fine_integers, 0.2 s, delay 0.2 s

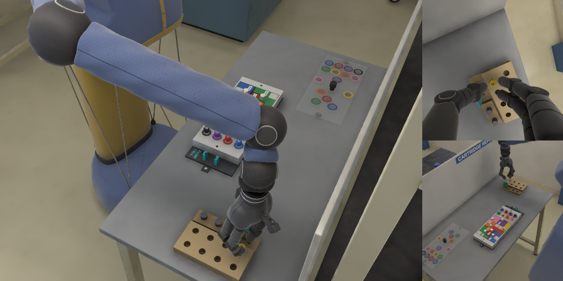R 906 -418 943, -2 -6 -100, -26 -96 6, 20, tips 0 -22 177, 15 20 178, -15 21 178. Base. Camera 1200 -902 1916, -43 52 -74, 76 65 1
90625,-41821,94255,30507,-4027,-111,1954,0,-2164,17673,1517,2017,17792,-1517,2063,17786,0,0,0

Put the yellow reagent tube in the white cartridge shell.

90577,-41884,91086,30506,-4027,-130,1939,0,-2104,17669,1517,2011,17785,-1517,2028,17774,-2,0,-1
